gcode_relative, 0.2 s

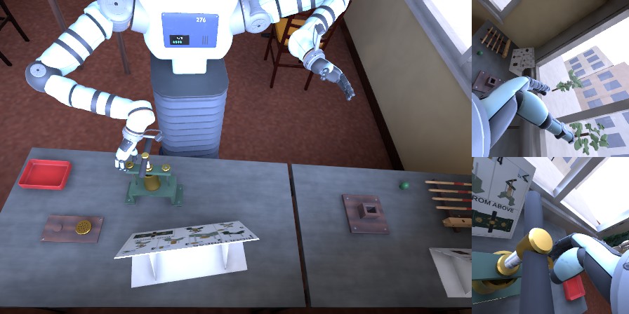R 419 -242 238, 0 0 -100, 68 -74 0, 20, tips 13 22 104, 19 55 105, 6 55 104. L 457 363 617, 94 -28 17, -33 -88 35, 81, tips 13 10 103, 18 -89 104, 3 -89 105. Base. Camera 954 -74 1094, -52 21 -83, 18 98 13

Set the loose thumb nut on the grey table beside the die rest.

T1 G91 G1 X-0.1 Y0.7 Z-0.8 A0.0 B0.2 C16.7 S5.1
